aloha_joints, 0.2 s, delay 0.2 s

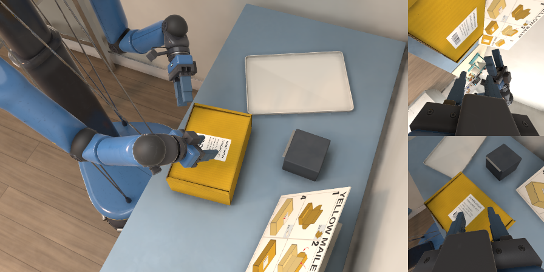R joints -9 29 101 37 -106 -46, 594 -8 210, 20 61 -76, 95 -30 1, 49. L joints 5 -9 139 50 -80 76, 461 79 227, 61 -70 -37, 54 2 84, 40. Torso joints 696. Base. Camera 922 -339 1123, -34 34 -88, 82 56 -10
[0.081, -0.160, 2.425, 0.864, -1.388, 1.320, 0.43, -0.151, 0.514, 1.765, 0.643, -1.853, -0.800, 0.52, 0.696, 0.000, 0.000, 0.000]

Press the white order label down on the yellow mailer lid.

[0.080, -0.162, 2.426, 0.863, -1.387, 1.321, 0.43, -0.145, 0.523, 1.761, 0.654, -1.871, -0.801, 0.53, 0.696, 0.000, 0.000, 0.000]
